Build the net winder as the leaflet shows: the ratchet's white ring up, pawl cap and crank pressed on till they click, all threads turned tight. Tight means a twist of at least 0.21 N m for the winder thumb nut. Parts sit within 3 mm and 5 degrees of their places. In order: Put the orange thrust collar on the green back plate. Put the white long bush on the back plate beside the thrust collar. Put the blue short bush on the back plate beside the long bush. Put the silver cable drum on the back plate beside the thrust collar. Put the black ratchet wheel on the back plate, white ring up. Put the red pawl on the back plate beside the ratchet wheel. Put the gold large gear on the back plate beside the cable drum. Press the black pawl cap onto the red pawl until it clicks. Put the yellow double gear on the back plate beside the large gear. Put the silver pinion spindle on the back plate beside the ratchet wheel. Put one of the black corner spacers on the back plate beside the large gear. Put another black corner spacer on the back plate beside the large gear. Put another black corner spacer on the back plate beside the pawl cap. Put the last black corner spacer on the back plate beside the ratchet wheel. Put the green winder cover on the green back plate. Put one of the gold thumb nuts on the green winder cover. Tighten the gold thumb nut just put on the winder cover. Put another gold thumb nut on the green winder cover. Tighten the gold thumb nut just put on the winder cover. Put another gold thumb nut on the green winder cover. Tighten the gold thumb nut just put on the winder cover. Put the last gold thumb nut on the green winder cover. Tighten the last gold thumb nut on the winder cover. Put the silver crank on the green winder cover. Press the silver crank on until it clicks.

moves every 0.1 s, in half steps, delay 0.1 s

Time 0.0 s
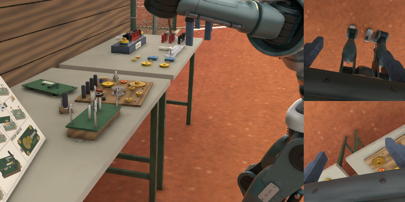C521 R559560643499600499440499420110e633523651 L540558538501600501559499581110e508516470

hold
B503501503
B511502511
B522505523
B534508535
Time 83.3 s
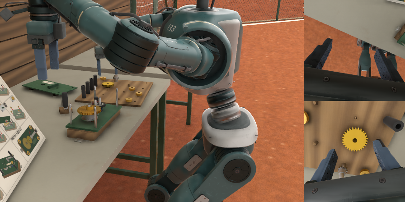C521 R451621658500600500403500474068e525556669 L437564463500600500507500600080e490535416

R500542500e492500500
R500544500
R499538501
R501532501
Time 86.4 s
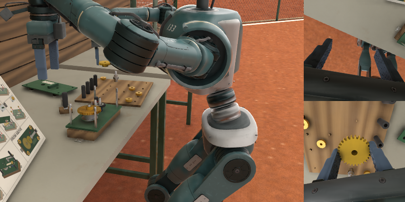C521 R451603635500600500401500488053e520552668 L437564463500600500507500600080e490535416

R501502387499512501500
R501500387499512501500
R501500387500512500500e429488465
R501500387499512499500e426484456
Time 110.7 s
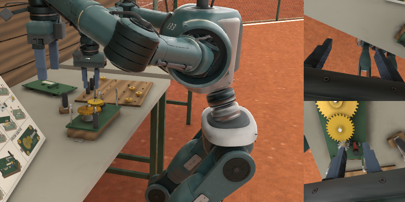C521 R446606567500600499401500514031e475545636 L437564463500600500507500600080e491534415

R476500603500506500500
R474500602
R474500602503504500500
R474502602501506499500
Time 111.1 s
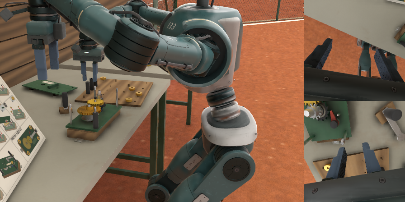C521 R441606589500600499402500517031e486546650 L437564463500600500507500600080e491534415

R474502602500506500500
R474500602500506500500
R476504600
R476514600501504501500
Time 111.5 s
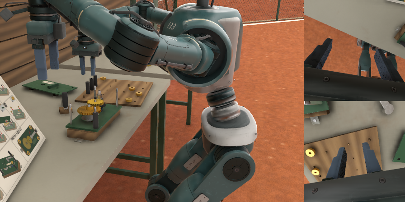C521 R436606611500600499402500521031e496548657 L437564463500600500507500600080e491534415

R480530590501506501500e520504513
R483548571500506500500e512510508
R488552546500504500500
R494548524
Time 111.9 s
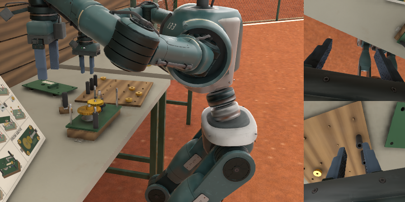C521 R432612630500600499403500525031e501550660 L437564463500600500507500600080e491534415

R498530509
R499514501
hold
hold
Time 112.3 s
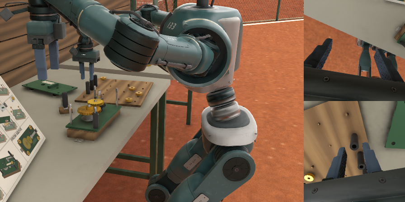C521 R431620633500600499403500526031e501552660 L437564463500600500507500600080e491534415

hold
R501510499
R501522499501502499500
R501532499
R500536500
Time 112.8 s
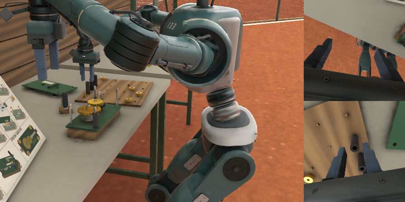C521 R432622633500600500404500526031e500553660 L437564463500600500507500600080e491534415

R500532500
R500522500
R500512500
hold
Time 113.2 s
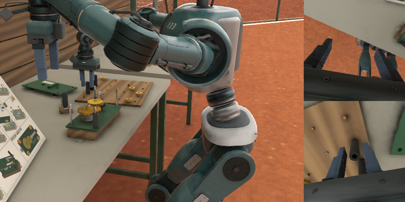C521 R431628633501600500404501527031e499555660 L437564463500600500507500600080e491534415

hold
R500500500500500500469
hold
hold
hold
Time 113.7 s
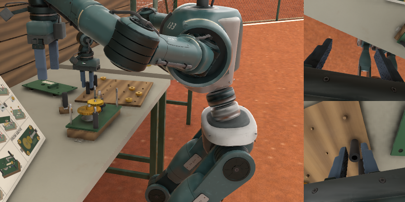C521 R431629633501600500404501527021e499555660 L437564463500600500507500600080e491534415

hold
hold
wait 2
R500482500
R500460500500500503500
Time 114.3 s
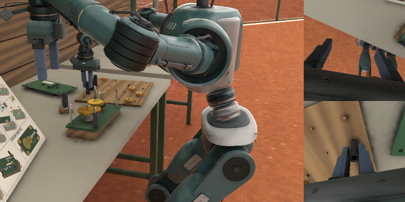C521 R431629633501600500404501527017e499555660 L437564463500600500507500600080e491534415

R500430497
R501410490
R499398480
R502396469e491460492
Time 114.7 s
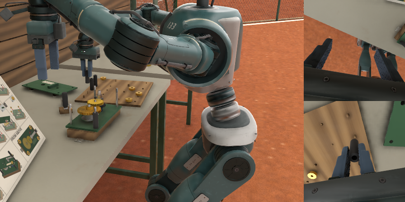C521 R431613632499600500404499527017e501551661 L437564463500600500507500600080e491534415

R503410446
R503426423
R503456405
R504480395
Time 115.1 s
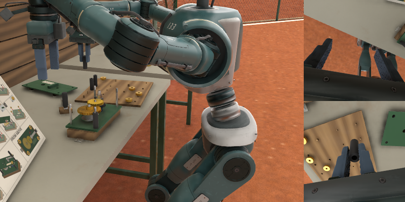C521 R432595619499600500404499526017e498544658 L437564463500600500507500600080e491534415

R505494388
R504500387e450488454
R502500385e448486447
R504500387e447484437
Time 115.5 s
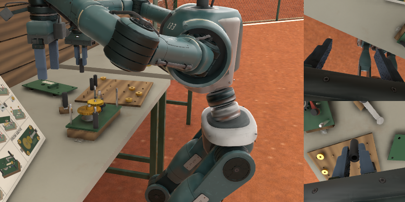C521 R432593595500600500404500526017e487541649 L437564463500600500507500600080e491534415

R505500385
R504500389
R505500388
R504500387499502501500
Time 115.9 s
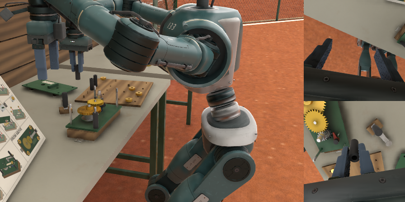C521 R433593571500600500404500526017e476539635 L437564463500600500507500600080e491534415

R504500387
R503502391
R504506395
R505510404
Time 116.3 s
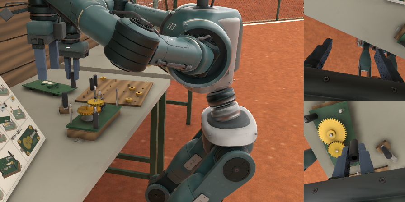C521 R433594547500600500404500527017e467538617 L437564463500600500507500600080e491534415

R503514429
R501518455
R501514482
hold
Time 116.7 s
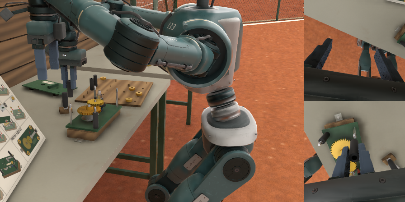C521 R434597534500600500404500527017e463540603 L437564463500600500507500600080e491534415

hold
hold
R496510502
R493522502
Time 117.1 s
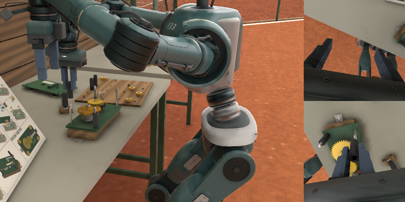C521 R434597534499600500404500527017e463540603 L437564463500600500507500600080e491534415

R494524500
R499518499
R500514500
R500514500
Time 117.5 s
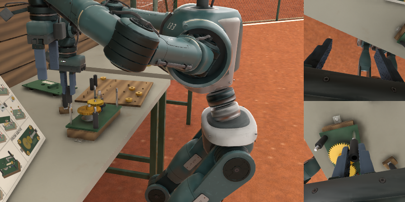C521 R433602534500600500404500527017e463542603 L437564463500600500507500600080e491534415

R500516500
R500520500
R500520500
R500518500
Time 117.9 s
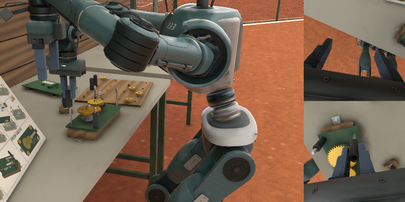C521 R433605534500600500404500527017e463544603 L437564463500600500507500600080e491534415

R500512500
hold
hold
R501506501500486500500
R501506501500472500500
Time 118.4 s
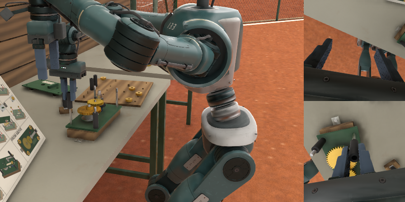C521 R433607534499600500404499527017e463545603 L437564463500600500507500600080e491534415

R501506501501466499500
R501506501501470499500
R500502500500494500500
R500500500500520500500e501492501
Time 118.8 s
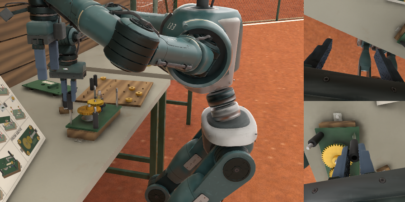C521 R433607534500600500400500507017e463546603 L437564463500600500507500600080e491534415

R500500500500532500500
R500498500500530500500
R500498500500518500500
R500500500500508500500
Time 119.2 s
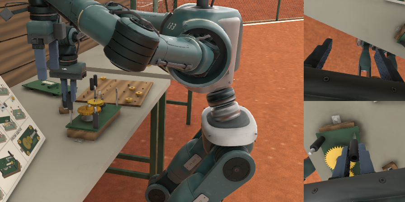C521 R433607534500600500403500524017e463545603 L437564463500600500507500600080e491534415

hold
hold
R500512500
R500524500
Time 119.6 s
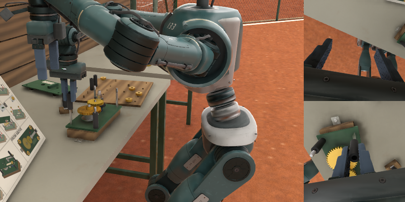C521 R433607534500600500404500528017e463545603 L437564463500600500507500600080e491534415

R500536500
R500542500
R500546500
R501542499
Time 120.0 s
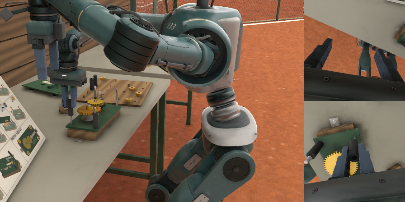C521 R433614534500600500404500528017e462548602 L437564463500600500507500600080e491534415

R501532499
R500522500
R500512500
hold
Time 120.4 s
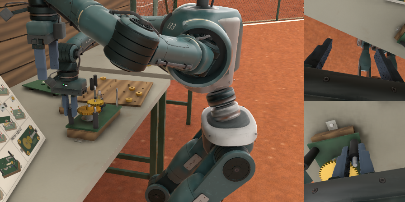C521 R433621534500600500404500528017e462552602 L437564463500600500507500600080e491534415

hold
R501500499500500500510
R501500499500500500507
hold
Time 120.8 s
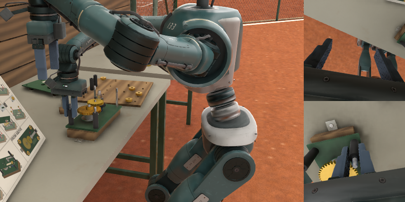C521 R433622533500600500404500528022e462552601 L437564463500600500507500600080e491534415

R500500500
R500490500
R499474501
R499450504500502500500
R500430508500504500500
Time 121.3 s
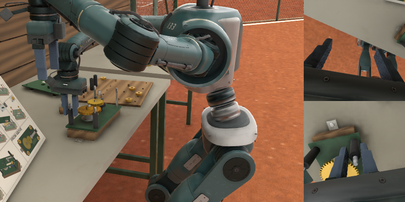C521 R433619533500600500404500528024e462551602 L437564463500600500507500600080e491534415

R500432530500512500507
R498454564500526500500
R498480591500534500500
R498492602500536500500
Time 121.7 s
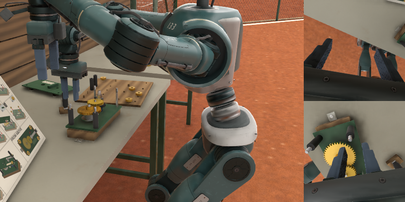C521 R433607540500600500407500537031e464544609 L437564462500600500507500600080e491534415

R498498602500536500500
R498500599500538500500e534490581
R498502599500538500500
R498500599501536499500
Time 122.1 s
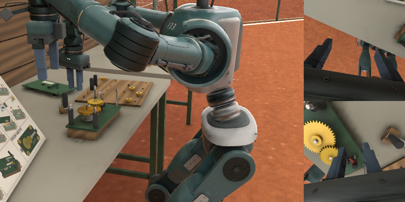C521 R433606562499600500420500560031e470543627 L437564463500600500507500600080e491534415

R498500602501536499500
R500500600500536500500
R498500599500536500500
R498500599500536500500
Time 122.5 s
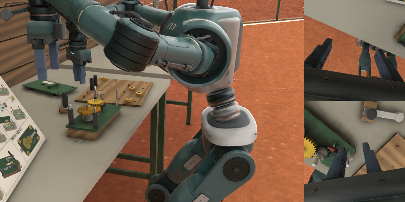C521 R433606583500600500440500580031e480543642 L437564463500600500507500600080e491534415

R497500601501536499500
R498502599501534499500
R498500599500536500500e550498540
R498500599500536500500
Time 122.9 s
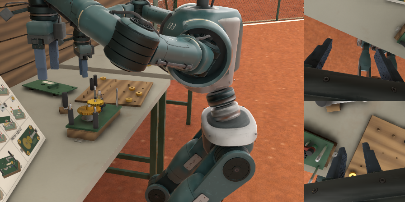C521 R433606604500600500462500593031e491545653 L437564463500600500507500600080e491534415

R500500598500536500500
R500502600501536499500
R498508599503536500500
R498516596501536501500
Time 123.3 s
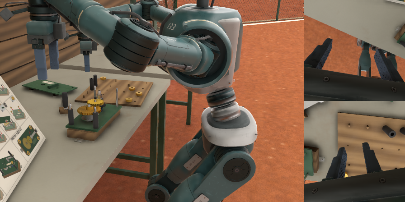C521 R434606626500600499489501599031e501545660 L437564463500600500507500600080e491534416

R499532586500534500500
R498548567500532500500
R499552543500526500500
R499544521501520501500
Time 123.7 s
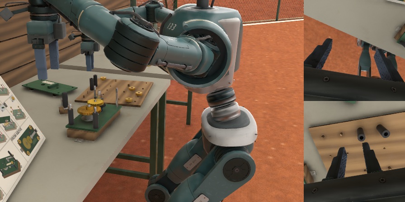C521 R434613644500600499514501599031e506549663 L437564463500600500507500600080e491534416

R500530508501512501500
hold
hold
R499500499500500500500
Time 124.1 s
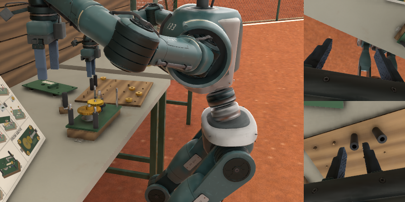C521 R434619647500600500524500597031e506551663 L437564463500600500507500600080e491534416

hold
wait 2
R503510500
R503524500501500499500
R503536500e493502496
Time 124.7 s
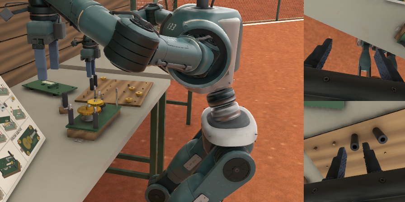C521 R434620647500600500524500597031e506551663 L437564463500600500507500600080e491534416

R500538500
R500530500
R501522499
R500512500
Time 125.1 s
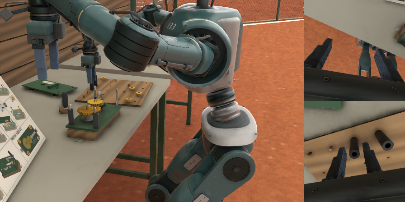C521 R434627647500600500524500597031e504552663 L437564463500600500507500600080e491534415

hold
hold
R500500500500500500469
hold
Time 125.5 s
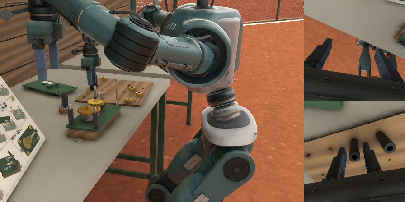C521 R434629647500600500524500597031e504553662 L437564463500600500507500600080e491534415

hold
hold
hold
hold
R500484500
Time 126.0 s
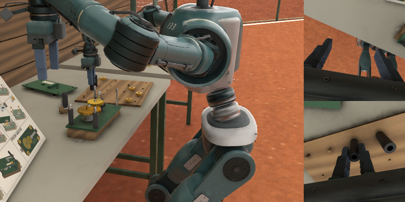C521 R434629647500600500524500597017e504553662 L437564463500600500507500600080e491534415

R500464500
R500440497499504501500
R501422493499506501500
R504408487499508499500
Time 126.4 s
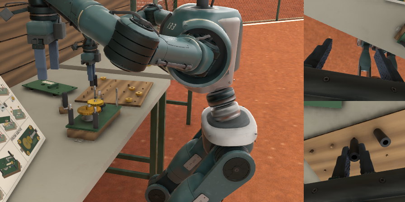C521 R434622646500600500525500597017e506551663 L437564463500600500507500600080e491534415

R505402477499510499500
R508408461500512500500
R513422444500510500500
R518444424501510499500e491472492
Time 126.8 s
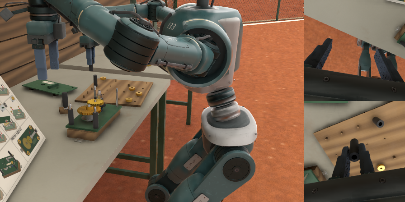C521 R435602642499600499532501595017e507546663 L437564463500600500507500600080e491534415

R520464410501510499500
R522484403500510500500
R523496399500510500500
R524500400499510499500
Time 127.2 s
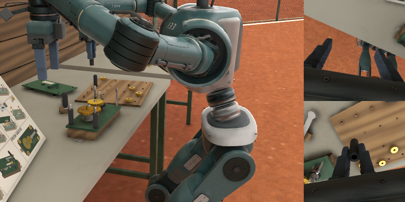C521 R439593623500600500539500592017e504541661 L437564463500600500507500600080e491534415

R524500400499510499500
R523502399499510501500e461482469
R523502399499510501500
R522506406500510500500
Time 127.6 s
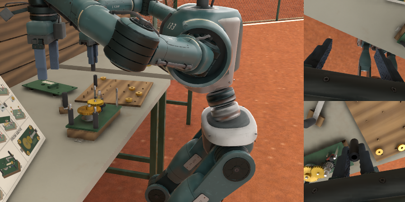C521 R444593602500600500545500589017e496539656 L437564463500600500507500600080e491534415

R519510417500510500500
R515516440
R508518464497504500500
R504512484
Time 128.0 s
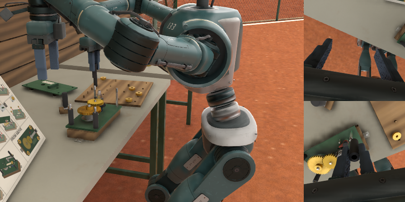C521 R447595585500600501551500586017e487537648 L437564463500600500507500600080e491534415

R500504497500502500500
hold
hold
R499510501
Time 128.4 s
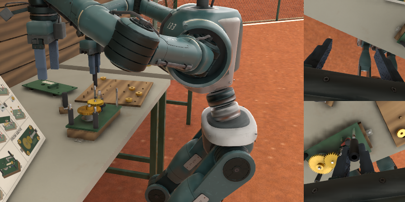C521 R448597583500600500552500585017e486537647 L437564463500600500507500600080e491534415

R496522502
R496524502
R499520501
R500514500
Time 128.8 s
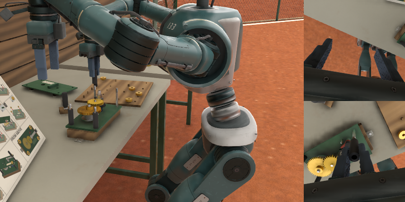C521 R447601583500600500552500585017e486539647 L437564463500600500507500600080e491534415

R500514500
R500516500
R500520500
R500520500
